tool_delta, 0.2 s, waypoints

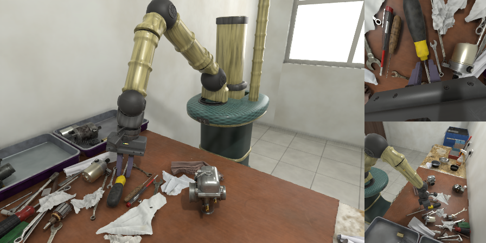R -195 417 555, -20 97 -15, -98 -21 -2, 18. Camera 437, -1 41 91, 100 3 0

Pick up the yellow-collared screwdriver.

R500500500
